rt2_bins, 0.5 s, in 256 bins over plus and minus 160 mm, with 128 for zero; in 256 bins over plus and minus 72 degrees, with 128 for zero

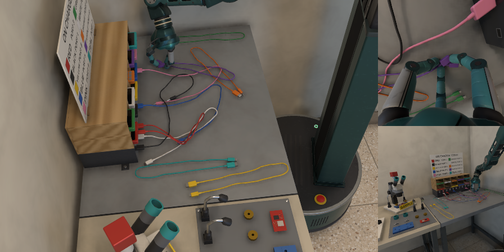R 554 -11 17, 11 4 -99, 61 -79 4, 20, tips 0 -13 153, 25 15 152, -11 6 152. Base. Camera 245 1081 1058, 13 -61 -78, -99 -14 -6

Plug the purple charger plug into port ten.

0 128 128 128 128 128 128 253 128 134 126 128 128 128 131 127 128 128 128 128
